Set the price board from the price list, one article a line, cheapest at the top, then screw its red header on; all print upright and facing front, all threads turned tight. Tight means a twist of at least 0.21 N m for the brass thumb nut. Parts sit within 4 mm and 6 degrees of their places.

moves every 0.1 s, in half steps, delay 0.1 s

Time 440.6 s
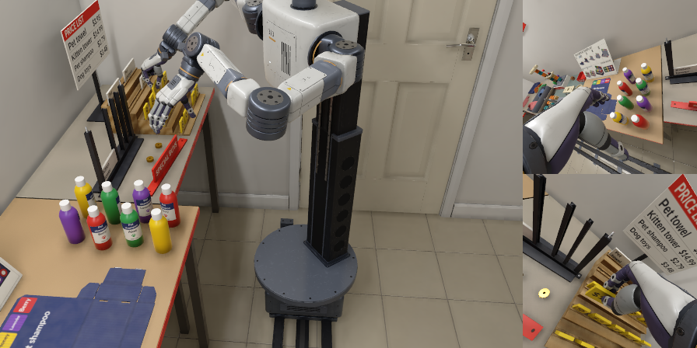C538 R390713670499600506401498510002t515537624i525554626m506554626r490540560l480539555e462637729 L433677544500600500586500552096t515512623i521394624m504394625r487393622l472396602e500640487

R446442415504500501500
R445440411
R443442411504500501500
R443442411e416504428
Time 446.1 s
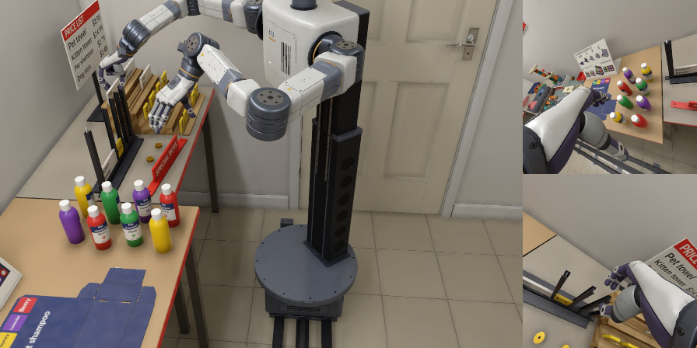C538 R365695640495600500401495512035t515522624i524572625m506572625r490541566l479539560e434644709 L433677544500600500586500552096t515512623i521394624m504394625r487393622l472396602e500640487

R535494609501498496500
R534504603499498496500
R527538584499498496500
R519576561
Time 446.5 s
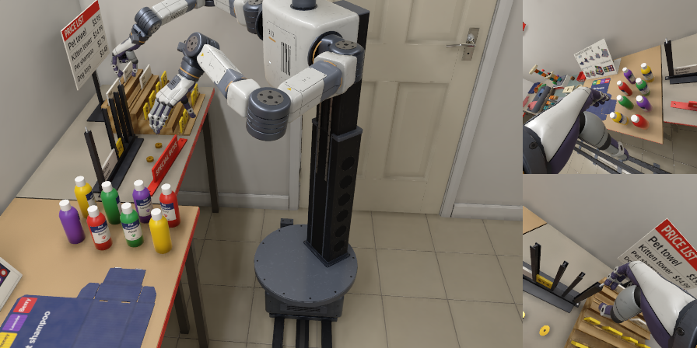C538 R372694661497600500401497511035t515522624i524572625m506572625r490541566l479539560e451640723 L433677544500600500586500552096t515512623i521394624m504394625r487393622l472396602e500640487

R513602544
R509610535500500498500
R510612532
R512606530500498498500
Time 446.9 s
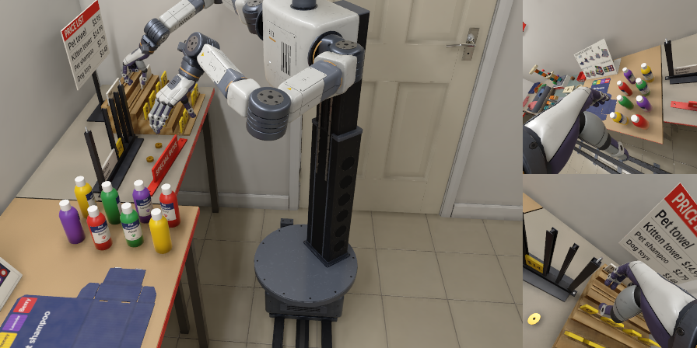C538 R375711671499600500401499510035t515522624i524572625m506572625r490541566l479539560e456639726 L433677544500600500586500552096t515512623i521394624m504394625r487393622l472396602e500640487

R509590520
R505572511
R501542504
R498516500
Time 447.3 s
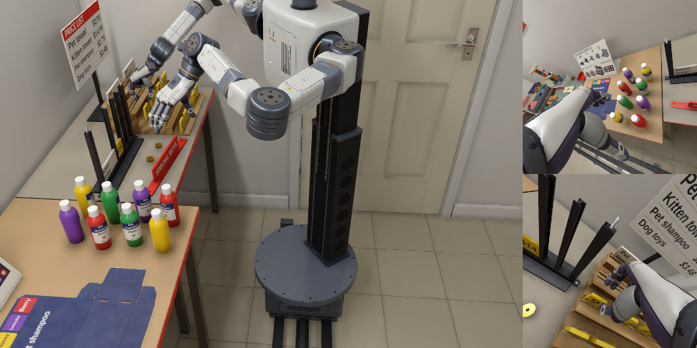C538 R377730676500600499400500509035t515522624i524572625m506572625r490541566l479539560e453640725 L433677544500600500586500552096t515512623i521394624m504394625r487393622l472396602e500640487

hold
hold
hold
hold
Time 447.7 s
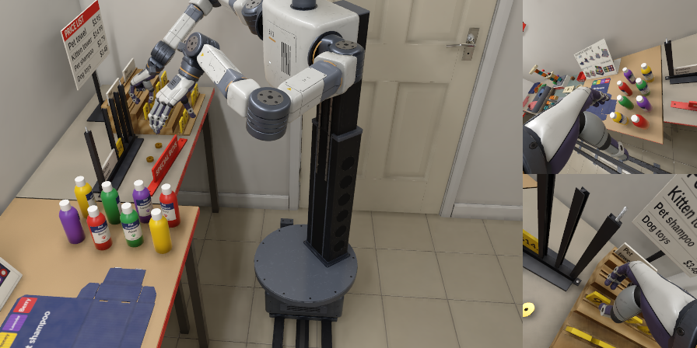C538 R377732676500600500400500509035t515522624i524572625m506572625r490541566l479539560e452641724 L433677544500600500586500552096t515512623i521394624m504394625r487393622l472396602e500640487

R500510502502500500500t500504500i500495500m500495500
R500522502
R502532501t500504500i500495500m500495500
R500534500t500504500i500495500m500495500
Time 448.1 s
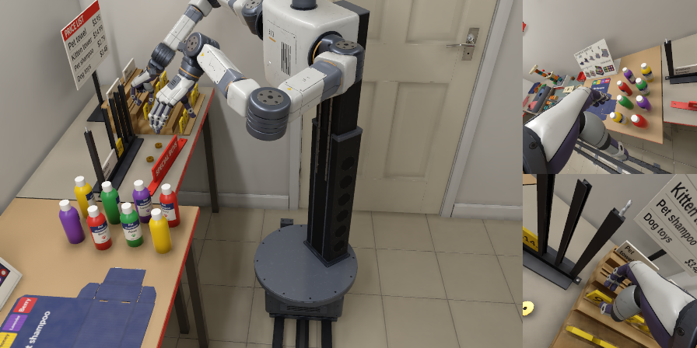C538 R377735676500600500400500509028t515525624i524568625m506567625r490541566l479539560e452641724 L433677544500600500586500552096t515512623i521394624m504394625r487393622l472396602e500640487

R500528500500502500500i500495500m500495500
R500522500t500504500i500495500m500495500
Rt500504500i500495500m500495500
Rt500504500i500495500m500495500
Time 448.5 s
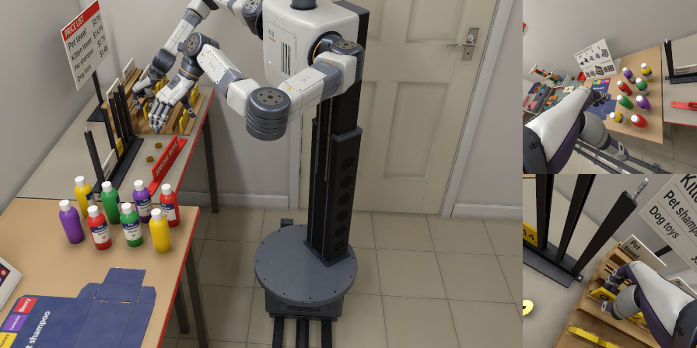C538 R377740676500600500401500510018t515529624i524562626m506561626r490541566l479539560e449643722 L433677544500600500586500552096t515512623i521394624m504394625r487393622l472396602e500640487

Rt500504500i500494500m500494500
Rt500504500i500494500m500494500
Rt500504500i500494500m500494500
Rt500504500i500494499m500495499
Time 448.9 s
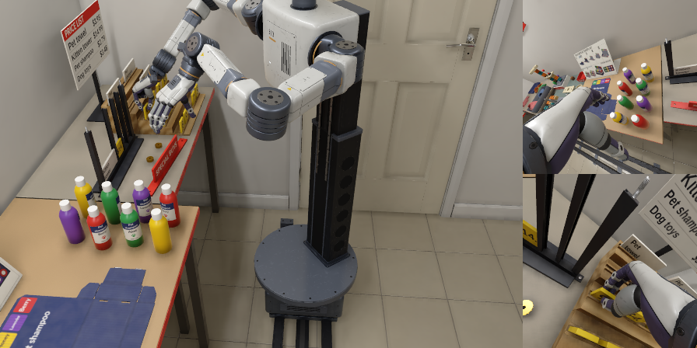C538 R377740676500600500401500510006t515533624i524555626m506555626r490541566l479539560e449643722 L433677544500600500586500552096t515512623i521394624m504394625r487393622l472396602e500640487

Rt500508498i499496498m500497498r500500499l500500499
Rt501517494i498494497m499494496r500500497l500500498
Rt503524490i497491496m499491494l501500497
Rt503522491m499490494r500500497
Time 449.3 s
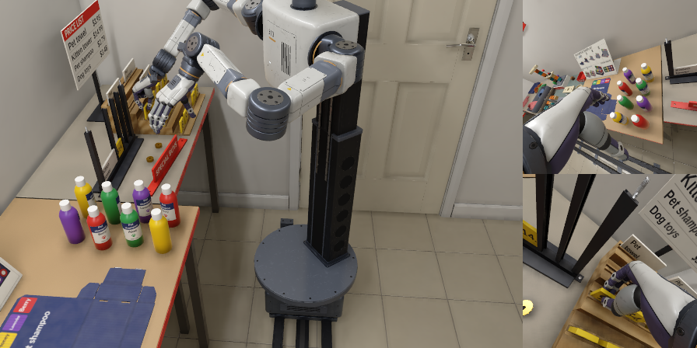C538 R377740676500600500401500510003t515535624i524554625m506554625r490541564l479539558e449643722 L433677544500600500586500552096t515512623i521394624m504394625r487393622l472396602e500640487

Ri498488495m500488494r500500497l501501497
Rl501499498
Rm499488494
Ri496488495
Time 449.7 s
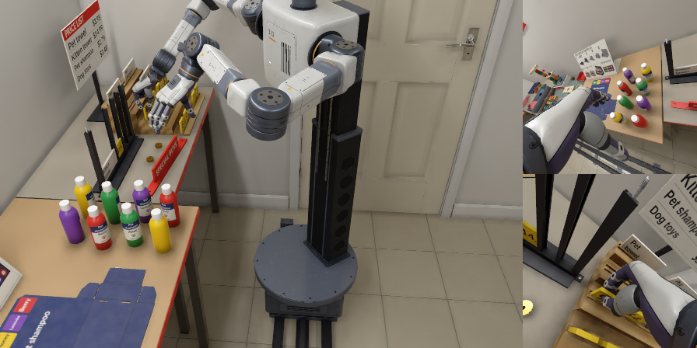C538 R377740676500600500401500510002t516536624i525553625m508553625r490541561l480539555e449643722 L433677544500600500586500552096t515512623i521394624m504394625r487393622l472396602e500640487

hold
hold
hold
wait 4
R500472500
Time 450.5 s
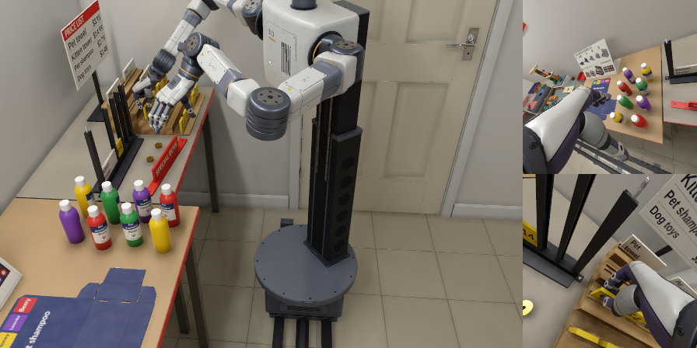C538 R377740676500600500401500510003t516536624i524553625m507553625r490540561l480538555e449643722 L433677544500600500586500552096t515512623i521394624m504394625r487393622l472396602e500640487

R500440498
R496408493
R496394484502500501500e530488519
R489388474504500501500e517494510
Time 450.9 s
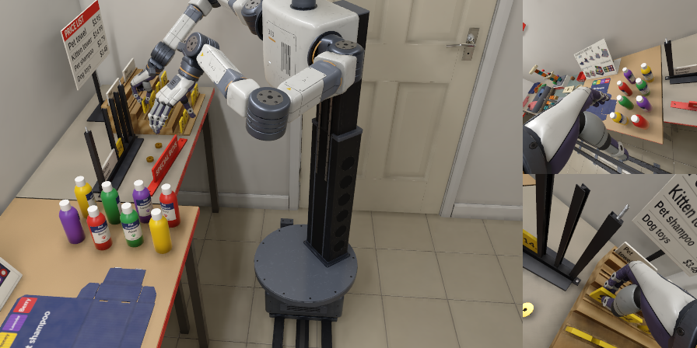C538 R377730676500600500401500510002t516536624i524553625m507553625r490540561l480538555e453640724 L433677544500600500586500552096t515512623i521394624m504394625r487393622l472396602e500640487

R487392464506500499500e500500502
R482394461506500499500e490500494
R483396459506498500500e481504490
R480398453506500500500
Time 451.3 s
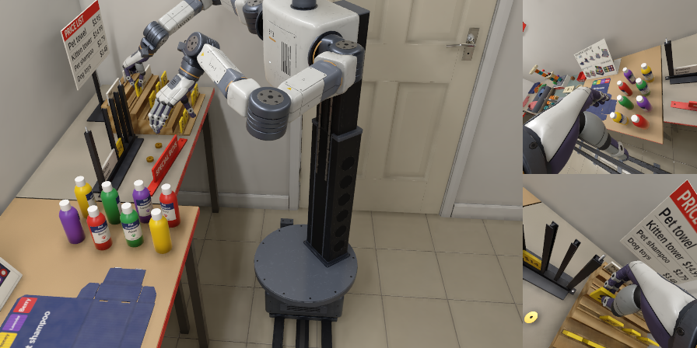C538 R374708670500600504401500510002t516536624i524553625m507553625r490540561l480538555e454640725 L433677544500600500586500552096t515512623i521394624m504394625r487393622l472396602e500640487

R478406444506500500500
R470424429510500500500
R465448416513500501500
R459480403515500500500
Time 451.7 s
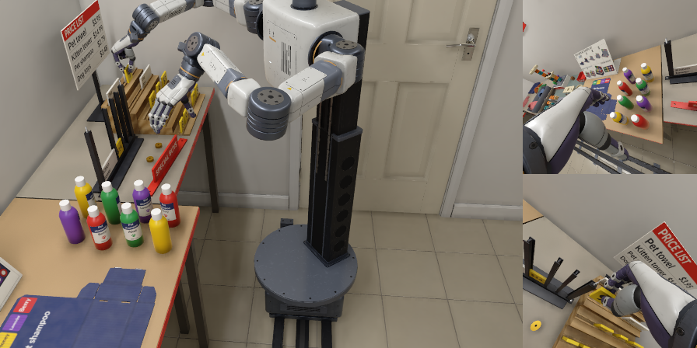C538 R370689659499600509400498510002t516536624i524553625m507553625r490540561l480538555e445641719 L433677544500600500586500552096t515512623i521394624m504394625r487393622l472396602e500640487

R458506397515500500500e410506411
R463522410513500501500e426506418
R473522433509500502500e449502436
R487514464e472504462
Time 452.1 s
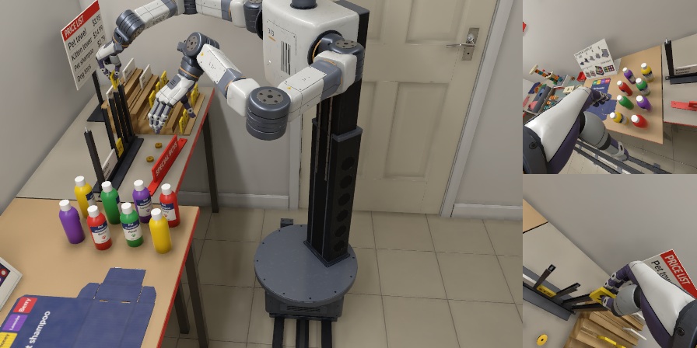C538 R362688641499598518400498510002t516536624i524553625m507553625r490540561l480538555e428642703 L433677543500600500586500552096t515512623i521394624m504394625r487393622l472396602e500640487

hold
hold
R500500502
R500502500
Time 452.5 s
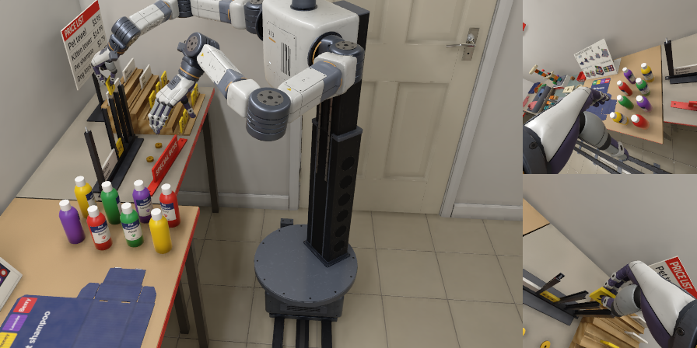C538 R360690636499598520401497510002t516536624i524553625m507553625r490540561l480538555e425643698 L433677544500600500586500552096t515512623i521394624m504394625r487393622l472396602e500640487

R500504500502498500500
R500508500502496501500
R500512500502496501500
R500514500
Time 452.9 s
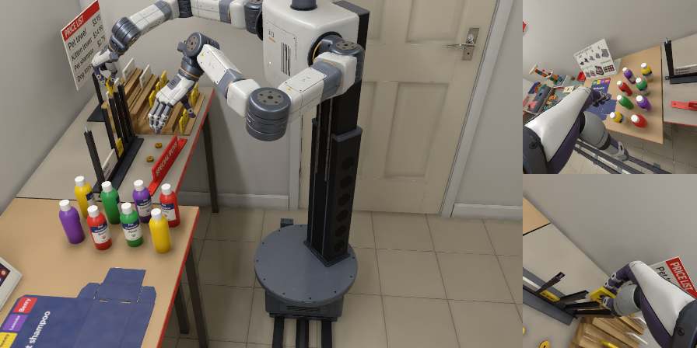C538 R360691636498598521400496508002t516536624i524553625m507553625r490540561l480538555e425643699 L433677544500600500586500552096t515512623i521394624m504394625r487393622l472396602e500640487

R498514500
R498514499
R499510496
R500506492
